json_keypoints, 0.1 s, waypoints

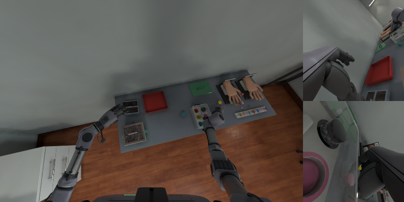R 465 -547 29, 0 -54 -84, 98 -16 10, 16, tips 15 24 125, 22 66 125, 5 43 74, -11 40 66, -27 38 59. L 384 206 190, 45 -38 -81, -50 65 -58, 96, tips 15 12 123, 26 -105 124, 5 -106 125, -16 -106 122, -40 -102 103. Base. Head 0 69. Camera 216 0 898, 36 0 -93, 0 -100 0
{"right": {"points": [464.4, -482.2, 130.0, 447.0, -544.0, 27.0, 482.1, -549.6, 30.7], "thumb": [15.0, 24.0, 124.5], "index": [22.2, 66.1, 125.4], "middle": [5.0, 43.4, 74.0], "ring": [-11.3, 39.9, 65.9], "little": [-27.1, 37.7, 59.4]}, "left": {"points": [329.9, 251.2, 286.7, 355.4, 243.6, 156.1, 413.1, 168.6, 223.3], "thumb": [15.0, 12.0, 123.1], "index": [25.9, -105.5, 124.4], "middle": [5.0, -106.2, 125.3], "ring": [-16.1, -106.4, 121.7], "little": [-39.7, -102.1, 103.2]}, "base": [0.0, 0.0, 0.000], "head": [0.001, 1.199]}

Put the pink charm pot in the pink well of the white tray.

{"right": {"points": [463.9, -481.3, 151.2, 454.5, -545.2, 49.5, 474.1, -548.4, 51.7], "thumb": [16.0, 38.0, 120.5], "index": [21.1, 53.0, 121.7], "middle": [5.0, 43.5, 68.7], "ring": [-11.3, 39.9, 60.7], "little": [-27.1, 37.7, 56.1]}, "left": {"points": [329.7, 251.9, 286.6, 355.2, 243.5, 156.1, 413.0, 169.1, 223.8], "thumb": [15.0, 11.9, 123.1], "index": [25.9, -105.4, 124.4]}, "base": [0.2, 0.4, 0.000], "head": [0.004, 1.187]}
